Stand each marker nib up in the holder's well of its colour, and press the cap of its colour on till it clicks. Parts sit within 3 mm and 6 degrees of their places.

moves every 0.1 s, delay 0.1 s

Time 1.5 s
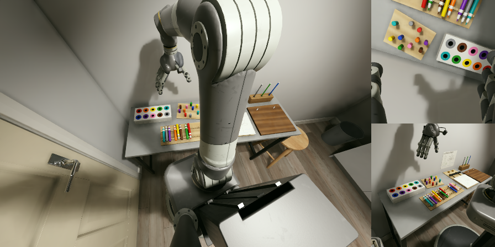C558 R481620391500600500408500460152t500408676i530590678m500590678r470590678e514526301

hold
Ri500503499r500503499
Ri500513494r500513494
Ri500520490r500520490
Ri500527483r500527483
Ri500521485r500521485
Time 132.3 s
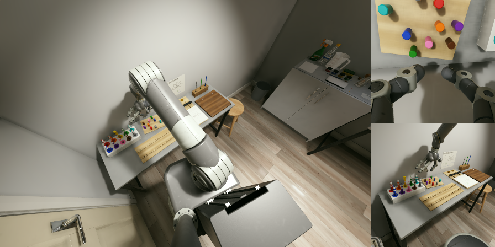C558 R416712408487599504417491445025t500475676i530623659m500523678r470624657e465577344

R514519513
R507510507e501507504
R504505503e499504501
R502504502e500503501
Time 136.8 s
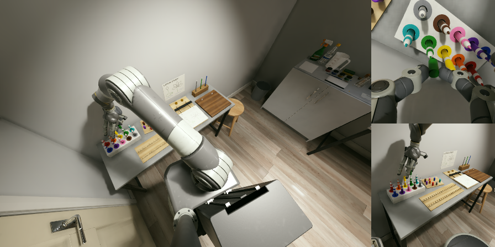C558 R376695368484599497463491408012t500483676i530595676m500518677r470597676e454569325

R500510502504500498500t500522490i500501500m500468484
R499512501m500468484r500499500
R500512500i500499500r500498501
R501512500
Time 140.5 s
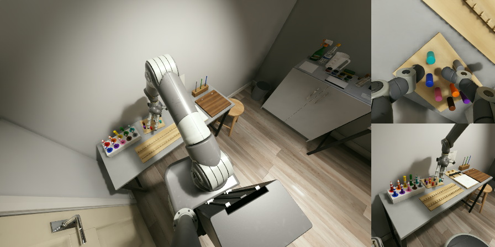C558 R442718401499600495471495404025t500475676i530622659m500523678r470624657e476574350

R501502501e500501500
hold
hold
R499506500
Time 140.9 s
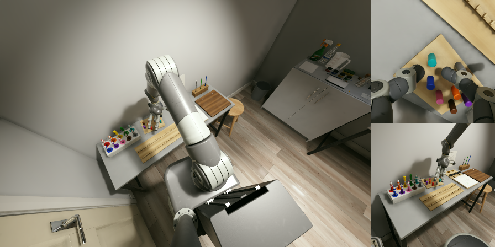C558 R442719401499600495471495404025t500475676i530622659m500523678r470624657e476574350

R499513500
R500516500
R500516500
R500514499499500501500
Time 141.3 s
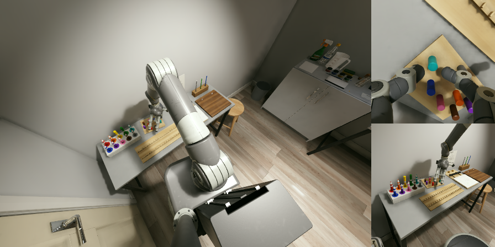C558 R442725401499600495471495404025t500475676i530622659m500523678r470624657e475579352

R500511500t500503500i500502498m500497500
R501506501t500504500m500496500
Rt500504500m500496500
R500501499t500504500i500503497m500496500
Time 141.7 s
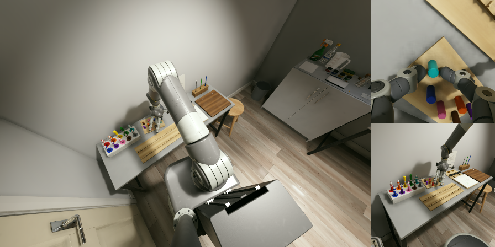C558 R442728401498600494471494405019t500478676i530621660m500520678r470624657e476581354

Rt500504500m500496500
R500500500t500504500m500496500
R500497500t500501500m500498500
R500488500t500504498i500501499m500492497r500497503
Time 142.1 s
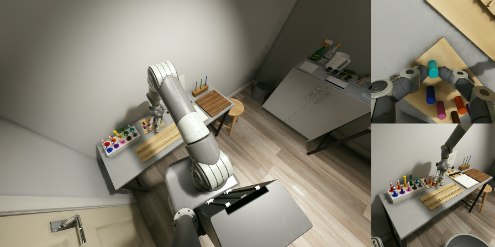C558 R442728401498600495471494405015t500480676i530621660m500518678r470624657e476581353

R499477500t500508496i500497502m500485493r500493506
R493465497t500510496i500494505m500483493
R485457493t500511496i500493505r500492506e495472480
R475456489i500495503r500492506e491474476
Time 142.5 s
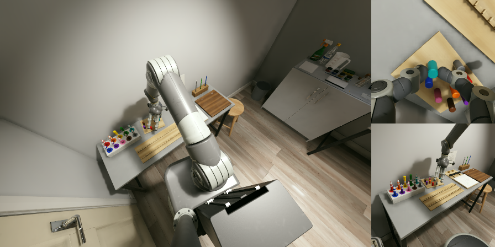C558 R438714399498600495471494404012t500481675i530613667m500516677r470617664e476571348

R469458486i500496503r500492506
R465463484i500493504r500492505
R461468483i500493504r500492505
R455480481i500496502r500493504
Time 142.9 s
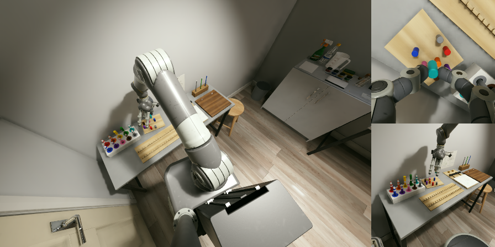C558 R423697393498600495471494404012t500481675i530605672m500516677r470607671e471563338

R452490479i500495502r500493504
R450497478i500495503
R451499478i500494503r500496502
R453500479e474515486
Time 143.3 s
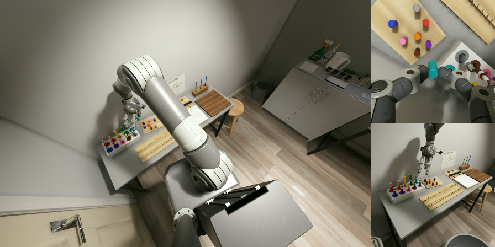C558 R401694383498600495471494405012t500481675i530600674m500516677r470600674e462567333

R457500481r500497501
R467500485i500497501r500497501
R480500491
R491500496i500498501r500497501
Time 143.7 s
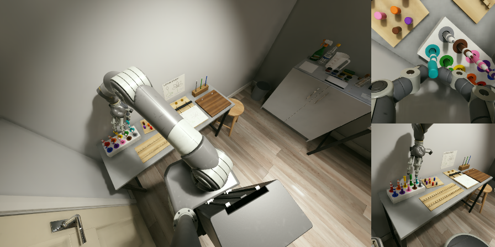C558 R387694377499600495471494405012t500481675i530595676m500516677r470596676e454573329

hold
R500500500
hold
R501501501t500512495i500501499m500481492r500501500
R501507501501500500500t500519491m500470485r500502499
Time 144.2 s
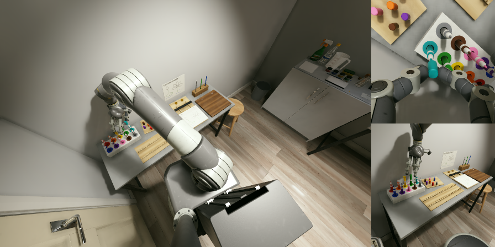C558 R386694376498600495471494405012t500481675i530595676m500516677r470594676e453573329

R501514501t500521491m500469484r500501500
R501516500m500469484
R501515500i500499500r500499500
R500513500
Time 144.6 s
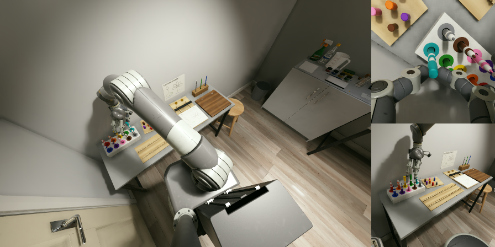C558 R386700376498600495471495404010t500482675i530596676m500516677r470596676e452576330

R500512501
R500511500
R500508500
R501508500
